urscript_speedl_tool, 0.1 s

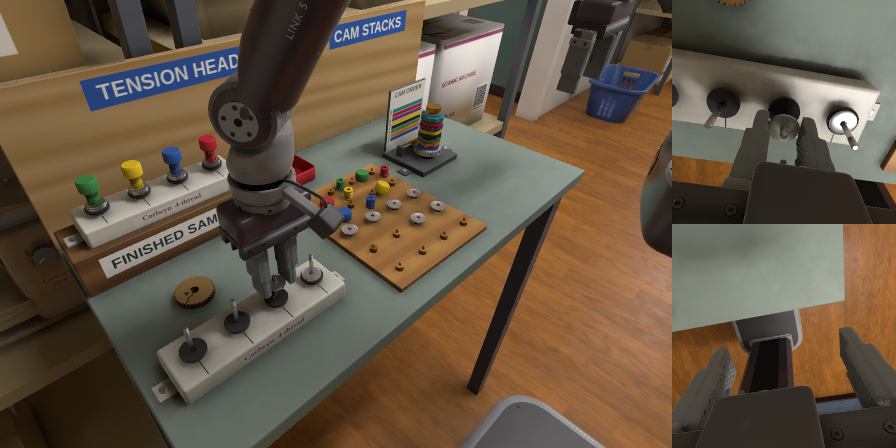R 422 243 717, 0 100 0, 74 0 67, 94. L -75 378 369, 0 100 -1, 75 0 66, 27. Base. Camera 454, 0 62 78, 100 -1 0

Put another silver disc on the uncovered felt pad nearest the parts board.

speedl(in_tool([0.000, 0.000, 0.000, 0.00, 0.00, 0.00]), a=5) # right
rq_move(0) # right
speedl(in_tool([0.001, 0.002, 0.022, 0.00, 0.00, 0.00]), a=5) # left
rq_move(200) # left
set_base([0.000, 0.000, 0.00])
